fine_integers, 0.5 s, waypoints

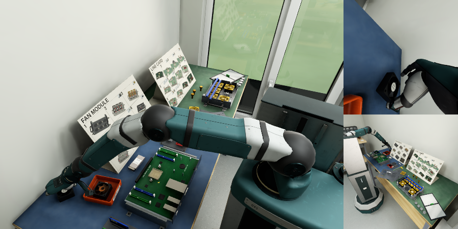R 350 -695 30, -27 -42 -87, 84 -54 0, 51, tips 15 2 124, 15 92 125, 6 44 74. Base. Camera 558 -36 832, -66 -43 -62, -55 84 0
35041,-69465,2993,24716,13527,-6651,5083,1458,194,12427,1493,9189,12526,648,4365,7425,0,0,0

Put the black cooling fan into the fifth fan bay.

35029,-69417,1650,24716,13523,-6648,5110,1459,161,12424,1498,9191,12522,650,4367,7437,6,0,2
